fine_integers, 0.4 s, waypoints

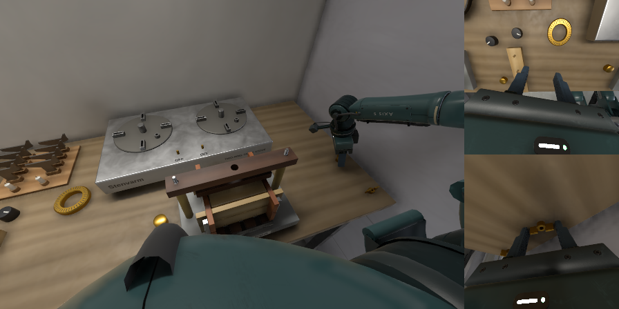R 396 -534 819, -18 -29 -94, 85 -53 0, 53. L 450 430 1037, 0 0 -100, -25 -97 0, 50. Base. Head -18 48. Camera 104 -24 1316, 64 -21 -74, -31 -95 0
39578,-53432,81940,25713,14293,-4540,5259,45008,43049,103722,-31144,3886,-59,5036,0,0,0,-3139,8365

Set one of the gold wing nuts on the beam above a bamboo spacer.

39573,-53419,81950,25767,14221,-4440,3479,44933,42982,103651,-31144,3886,-58,5036,4,-4,0,-3136,8365
